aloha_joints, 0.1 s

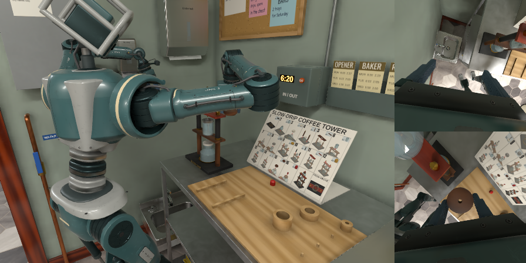R joints 105 63 -87 108 -81 91 12, 454 -271 324, 18 13 -98, 58 -82 0, 57. L joints 136 45 -130 97 -60 66 -164, 511 226 348, 24 -19 -95, -40 -91 8, 110. Torso joints 439. Base. Camera -385 -722 566, 76 56 -33, 59 -81 -2
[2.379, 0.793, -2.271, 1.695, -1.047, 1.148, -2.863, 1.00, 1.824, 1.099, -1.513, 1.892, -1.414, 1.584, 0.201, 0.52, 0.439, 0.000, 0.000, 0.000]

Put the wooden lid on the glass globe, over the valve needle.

[2.379, 0.794, -2.270, 1.695, -1.046, 1.148, -2.863, 1.00, 1.882, 0.914, -1.472, 1.759, -1.372, 1.654, 0.269, 0.43, 0.439, 0.000, 0.000, 0.000]
